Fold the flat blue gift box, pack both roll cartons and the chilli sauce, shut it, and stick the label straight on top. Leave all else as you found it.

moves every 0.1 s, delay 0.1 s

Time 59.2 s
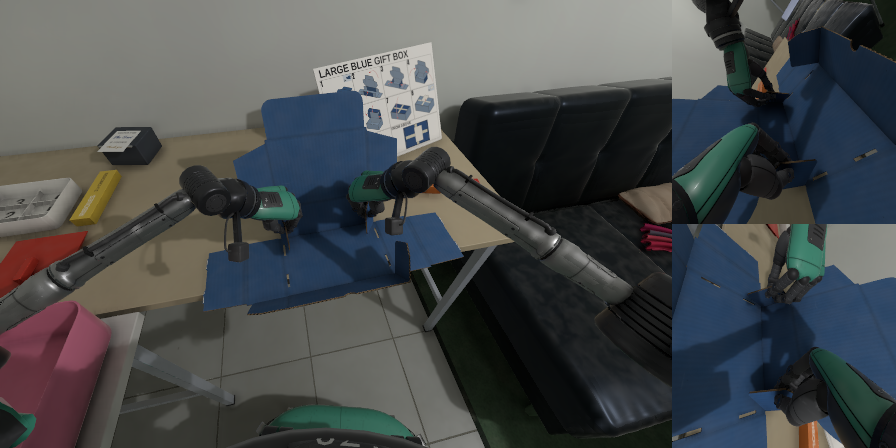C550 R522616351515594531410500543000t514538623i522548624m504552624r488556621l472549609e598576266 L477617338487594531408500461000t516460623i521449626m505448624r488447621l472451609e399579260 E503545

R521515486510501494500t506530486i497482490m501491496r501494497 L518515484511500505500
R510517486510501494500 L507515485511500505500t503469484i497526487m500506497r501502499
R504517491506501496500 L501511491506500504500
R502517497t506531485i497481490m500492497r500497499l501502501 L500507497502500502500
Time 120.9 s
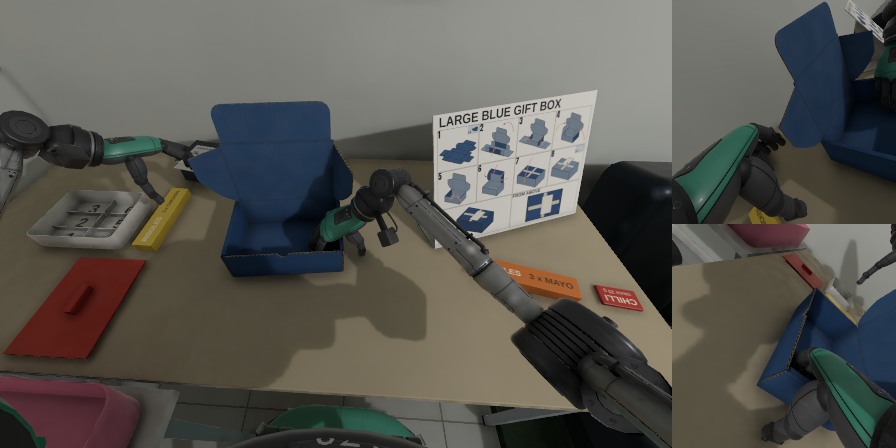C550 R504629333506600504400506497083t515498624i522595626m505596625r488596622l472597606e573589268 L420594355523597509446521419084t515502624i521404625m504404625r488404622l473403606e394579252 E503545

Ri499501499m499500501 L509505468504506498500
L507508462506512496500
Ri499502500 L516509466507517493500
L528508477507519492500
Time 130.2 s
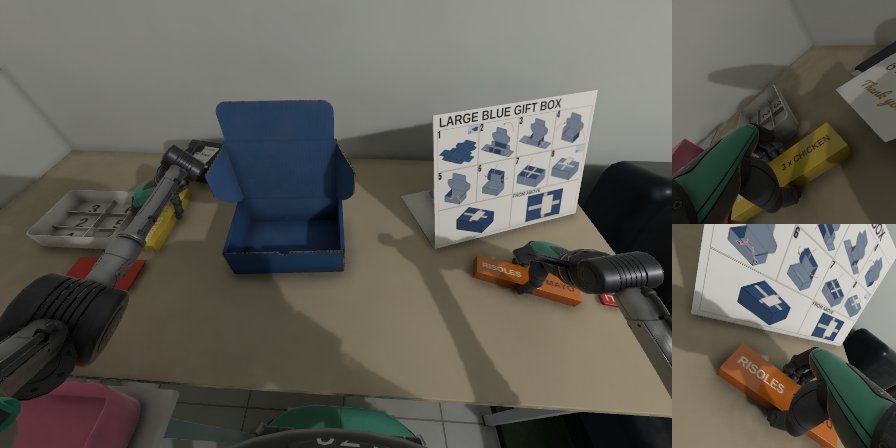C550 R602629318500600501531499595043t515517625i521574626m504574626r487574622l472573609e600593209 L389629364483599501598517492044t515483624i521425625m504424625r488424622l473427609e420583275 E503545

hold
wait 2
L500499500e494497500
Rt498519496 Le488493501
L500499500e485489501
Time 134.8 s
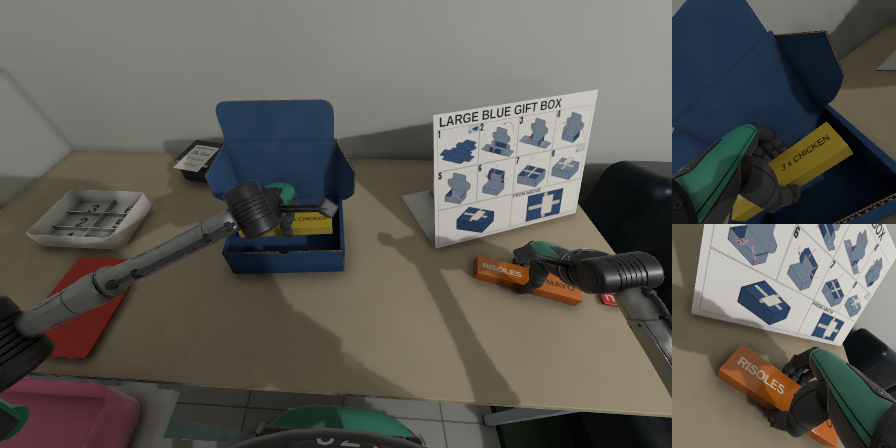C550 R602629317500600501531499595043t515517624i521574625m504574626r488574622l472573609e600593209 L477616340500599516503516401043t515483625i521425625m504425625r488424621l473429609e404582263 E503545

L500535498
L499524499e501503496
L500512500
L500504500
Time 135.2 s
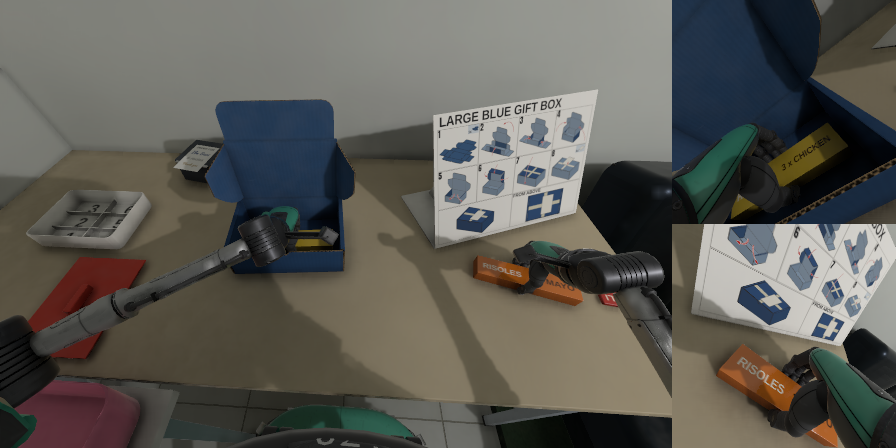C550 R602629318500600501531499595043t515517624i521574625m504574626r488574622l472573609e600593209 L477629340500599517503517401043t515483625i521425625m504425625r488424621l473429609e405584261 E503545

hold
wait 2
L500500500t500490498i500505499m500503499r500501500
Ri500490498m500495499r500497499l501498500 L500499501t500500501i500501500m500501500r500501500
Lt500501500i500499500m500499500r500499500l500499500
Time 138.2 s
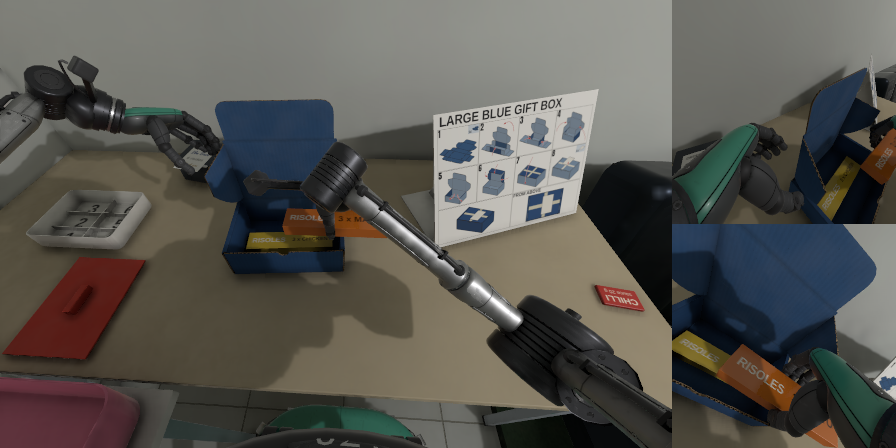C550 R493599333501600501503499600043t515516624i521574625m504574626r488574622l472573609e559585273 L434582360557578474459500409063t515492625i521415625m504415626r487414622l473411609e390557267 E503545

R438499520500495501500e462466526
R460499515e478472519
R486499507501499502500
R500500502
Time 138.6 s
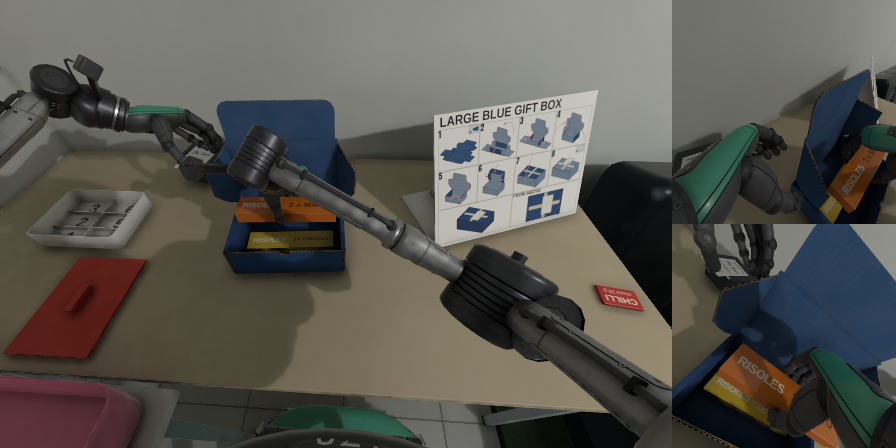C550 R473599341501600501498499600043t515517624i521574625m504574626r488574622l472573609e549575281 L435582360557578475460500408063t515492625i521415625m504415626r487414622l473411609e391557267 E503545

R502499500
hold
hold
L499500499
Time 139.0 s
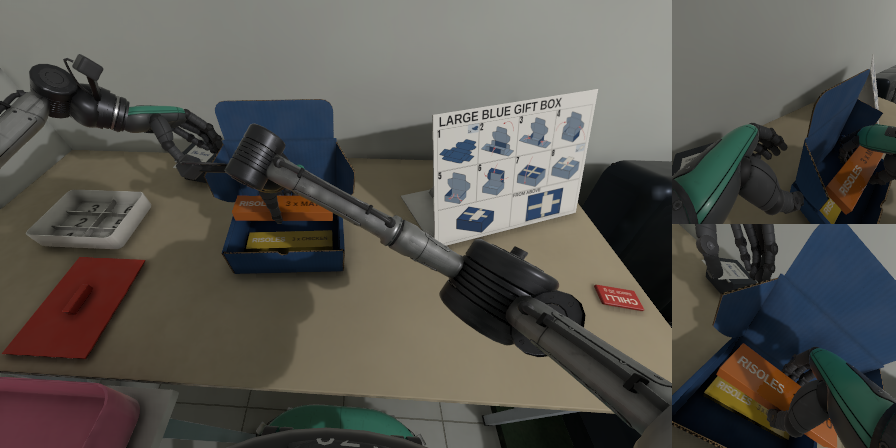C550 R473599341500600501498499600043t515517624i521574625m504574626r488574622l472573609e549575281 L434582360557579476460500408063t515492625i521415625m504415626r487414622l473411609e390557267 E503545

R500500500 L499500499
hold
hold
Rt499520496l501498500
hold
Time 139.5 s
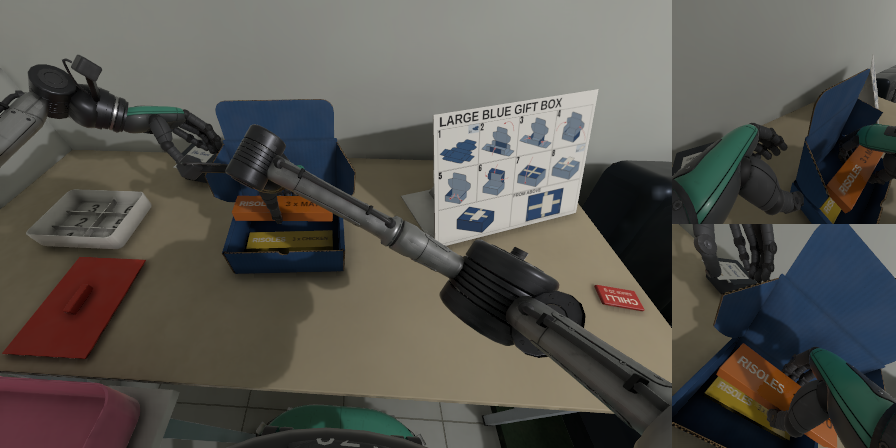C550 R473599341500600501498499600043t515517624i521574625m504574626r488574622l472573609e549575281 L434582360557579476460500408063t515492625i521415625m504415626r487414622l473411609e390557267 E503545

R499508500500499500500e503498501
R497526500500498500500e508495504
R498541501500497500500e510497503
R500548500e506505498
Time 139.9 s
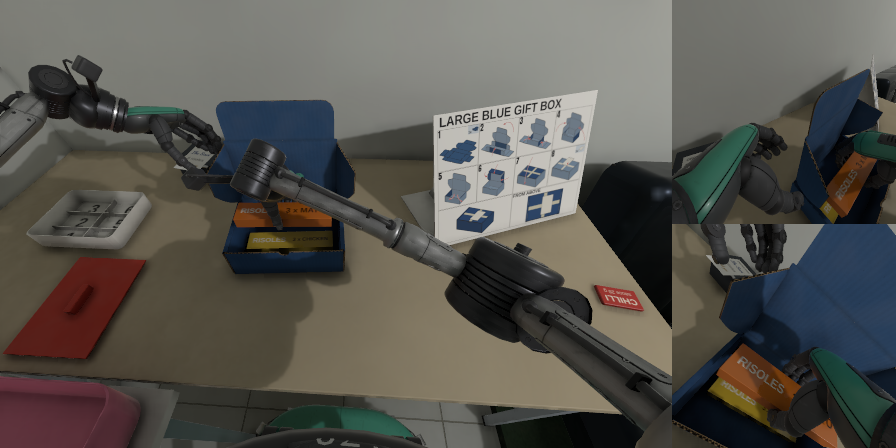C550 R472609341500600501495499600043t515517624i521574625m504574626r488574622l472573609e551574282 L434582360557579476460500408063t515492625i521415625m504415626r488414622l473411609e390557267 E503545

R501542500e502510494 L500499500500501500500
R500530499500500500500e500507496
R500516499 L500499499
R500506499
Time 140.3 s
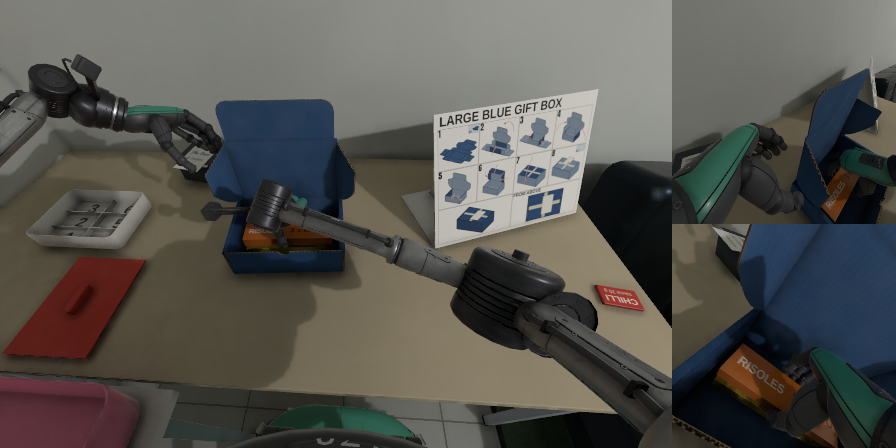C550 R472622341500600501495499600043t515517624i521574625m504574626r488574622l472573609e552577280 L434582360557579475459500409063t515492625i521415625m504415626r487414622l473411609e390557267 E503545

Re501497501
hold
hold
hold
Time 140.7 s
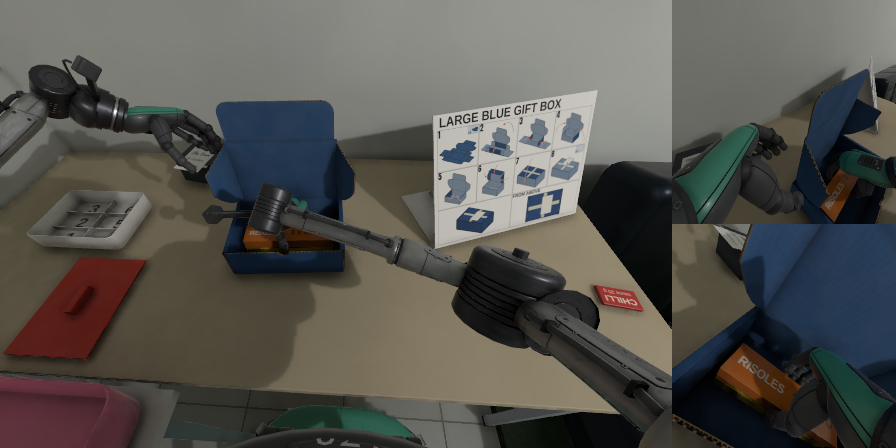C550 R472623341500600501495499600043t515517624i521574625m504574626r488574622l472573609e552576281 L434582360557579475460500409063t515492625i521415625m504415626r488414622l473411609e390557268 E503545

R500500500t499511498i500494499m500497499r500499500l500499500
R500500501t500501500i500499500m500499500r500499500l500499500
R500499501t500499500i500501500m500501500r500501500l500501500
R500495501t500499500i500502500m500502500r500502500l500502500
R500476500t500499500i500503500m500503500r500503500l500503500
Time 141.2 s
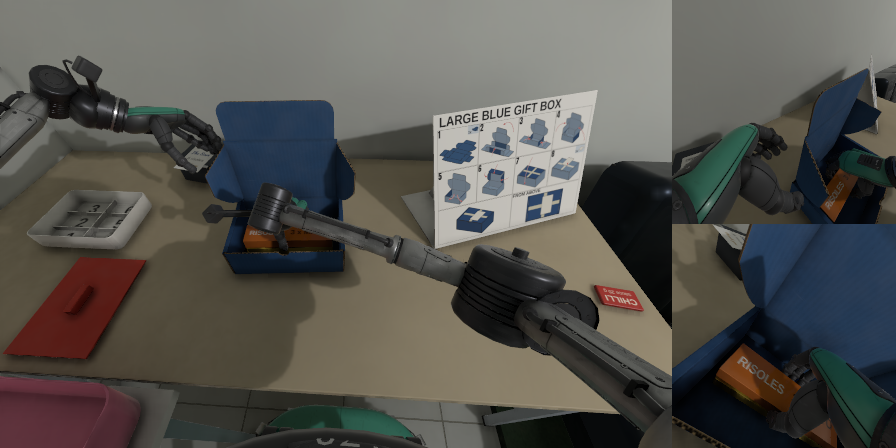C550 R472622342500600501495499600047t515514625i521576626m504576626r487575622l472574609e552576281 L434582360557579475460500409063t515492625i521415625m504415626r488414622l473411609e390557268 E503545

R503456498t500498500i500503500m500503500r500504500l500504500
R516452491503501500500t500493500i500507500m500508500r500509500l500512500
R533461484505502500500t500489500i500512500m500512500r500513500l500516499e536497503
R547477477507503500500t500485500i500516500m500516500r500516500l500517497e550503495
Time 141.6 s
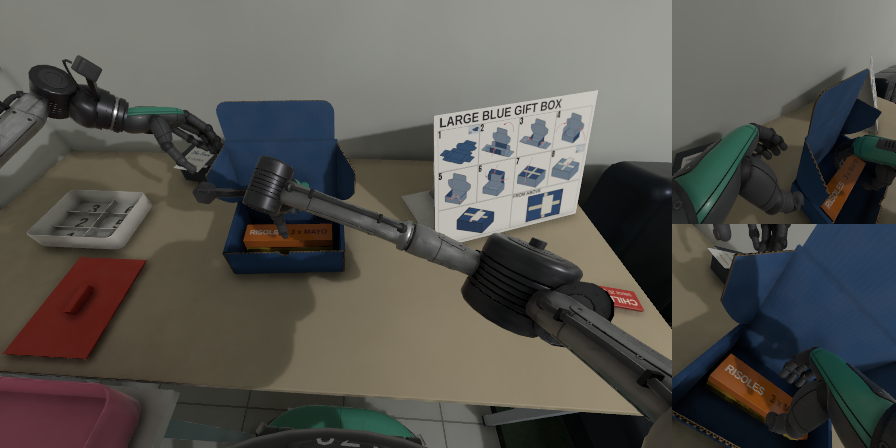C550 R478605338499600505496495600060t515508625i521583626m504583626r487584622l472586610e560573283 L434582360557579475460500409063t515492625i521415625m504415626r487414622l473411609e391557267 E503545

R556489473508504500500t500484500i500516500m500517500r500516499l500515495e556507487
R559495472508505500500i500509500m500513499r500513499e558507480
R560497473507506499500i500507499e557504477
R561498478506508499500i500503500r500503500e553500474
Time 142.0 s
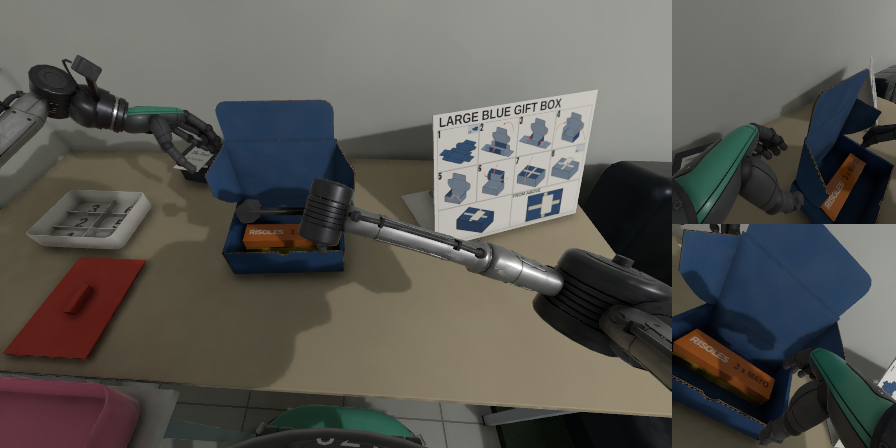C550 R501601328500598518502482598092t515493624i521598626m504601625r487601621l472599605e583576276 L434582360557579475460500409063t515492625i521415625m504415626r487414622l473411609e390557268 E503545

R563500484504510499500e550497472
R564501490503512499500e546493471
R565502494502514499500e542490471
R565502496501516499500e539487470
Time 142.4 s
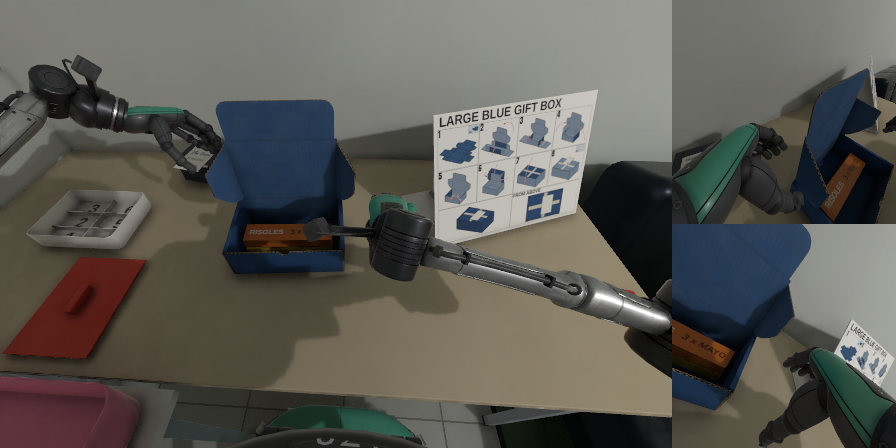C550 R527601323503597523518477596094t515492624i521601626m504601625r487602622l472599605e603573264 L434582360557579475460500409063t515492625i521415625m504415626r487414622l473411609e390557267 E503545

R565502496500516499500e536485469
R564503495500517499500e532483469
R564503495500519499500e529482470
R564503494500521500500e525480471
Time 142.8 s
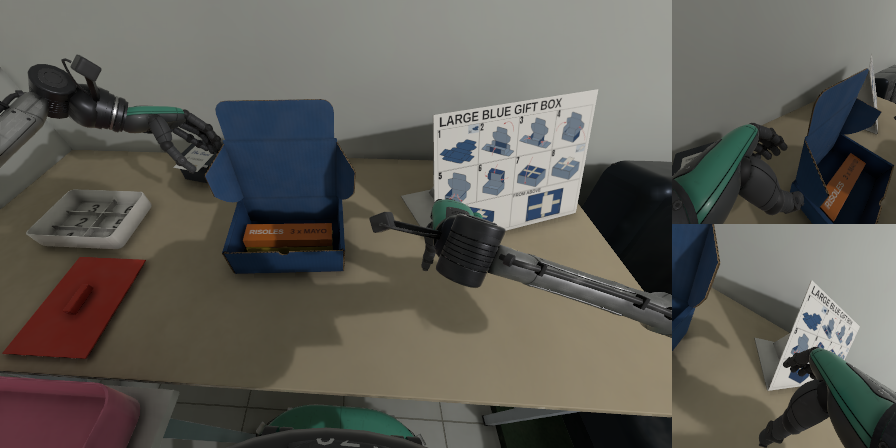C550 R554602322509597522541476588094t515492624i521601626m504601625r487602622l472599605e616566251 L434582360557579475460500409063t515492625i521415625m504415626r487414622l473411609e390557267 E503545

R563504493499522501500
R563504492499523501500
R563505491498525501500
R563505490498526501500
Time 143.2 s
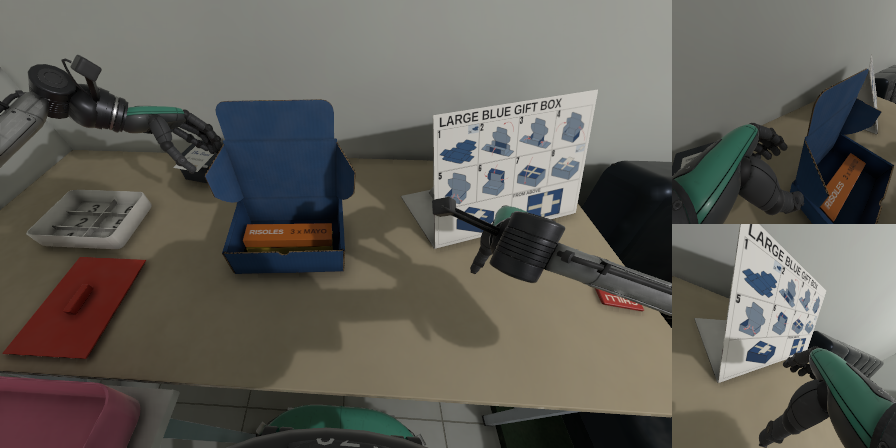C550 R580605318513598516568479571094t515492624i521601626m504601625r487602622l472599605e624558240 L434582360557579475460500409063t515492625i521415625m504415626r488414622l473411609e390557267 E503545

R563505490498527501500
R563505490498527502500
R563506489498527503500
R563506489498527503500
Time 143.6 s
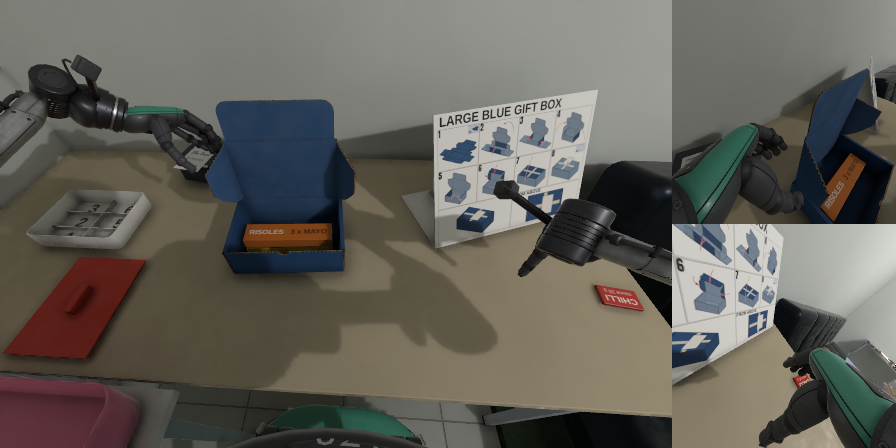C550 R607607314514599508590484540094t515492624i521601626m504601625r487602622l472599605e628550232 L434582360557579475460500409063t515492625i521415625m504415626r487414622l473411609e390557267 E503545

R563507488498527504500
R563507487498527505500
R563508486499527505500
R562509486499527506500
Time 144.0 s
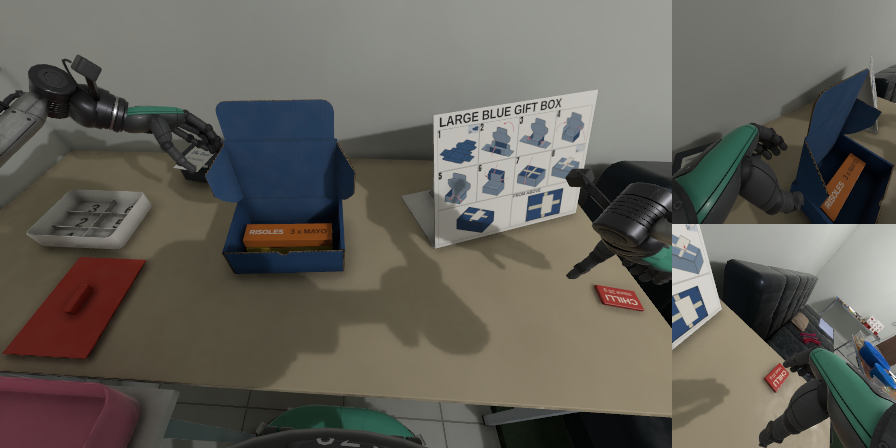C550 R633611309508600501600492503094t515492624i521601626m504601625r487602622l472599605e630545228 L434582360557579475460500409063t515492625i521415625m504415626r487414622l473411609e390557267 E503545

R558508487500526506500
R537504492500517504500
R514501497
hold
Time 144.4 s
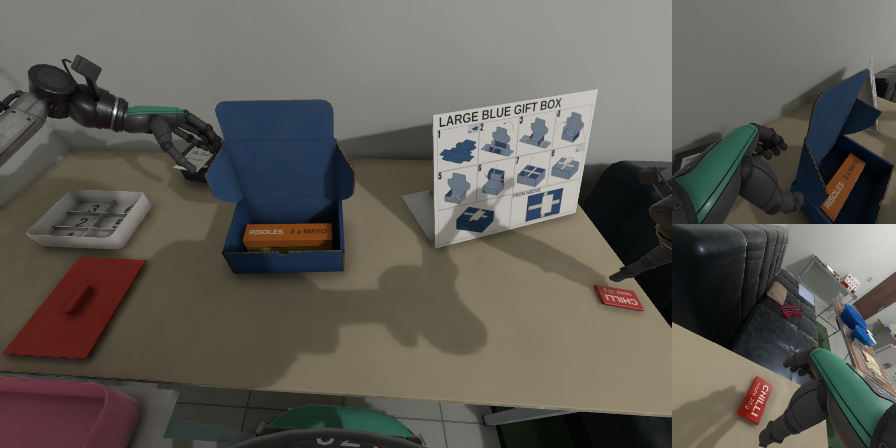C550 R648613305501600500598499478094t515492624i521601626m504601625r487602622l472599605e630544228 L434582360557579475460500409063t515492625i521415625m504415626r488414622l473411609e390557267 E503545

hold
R499515501e499504505
R500530503499500499500
R500537503
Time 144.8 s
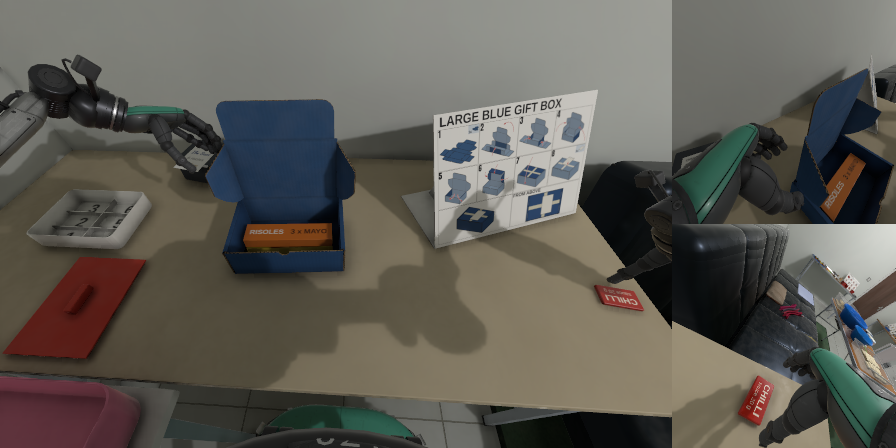C550 R648619306502600499598498478094t515492624i521601626m504601625r487602622l472599605e629546230 L434582360557579475460500409063t515492625i521415625m504415626r487414622l473411609e390557268 E503545

R500535501
R500526499
R500517499
R499508499
